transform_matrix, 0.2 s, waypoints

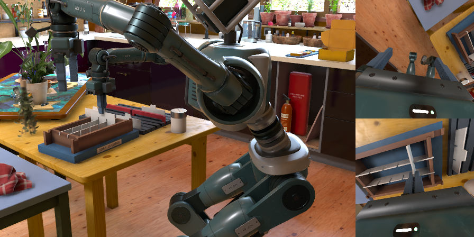R 484 -263 120, 0 0 -100, -59 -81 0, 2. L 482 196 330, 0 0 -100, 0 -100 0, 110. Base. Camera 184 1298 564, 0 -96 -29, -100 0 0
right matrix: 0.811 -0.586 -0.003 0.484 -0.586 -0.811 -0.001 -0.263 -0.002 0.003 -1.000 0.120; gripper: 0.002
left matrix: 1.000 0.000 0.000 0.482 0.000 -1.000 0.000 0.196 0.000 0.000 -1.000 0.330; gripper: 0.110
base: 0.000 0.000 0.000

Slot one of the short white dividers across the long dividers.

right matrix: 0.811 -0.586 -0.002 0.484 -0.586 -0.811 -0.001 -0.263 -0.001 0.002 -1.000 0.111; gripper: 0.000
left matrix: 1.000 -0.001 0.000 0.482 -0.001 -1.000 0.000 0.196 0.000 0.000 -1.000 0.330
